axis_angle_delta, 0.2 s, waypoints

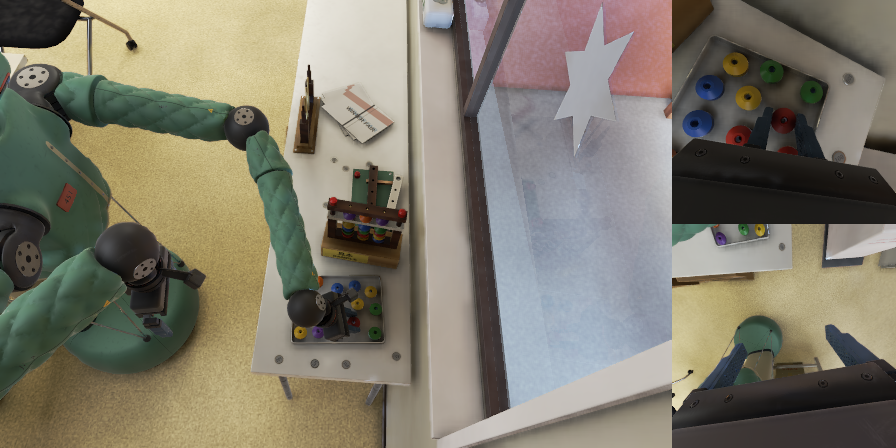R 470 -403 384, 0 0 -100, 0 -100 0, 110. L 845 -364 28, 57 5 -82, 8 -100 0, 32. Base. Camera 731 -736 1221, 7 49 -87, 99 -10 3

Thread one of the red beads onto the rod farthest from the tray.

right position: 0.0 0.0 0.0
left position: -0.4 0.9 2.5; gripper: 0.1
base: 0.0 0.0 0.0
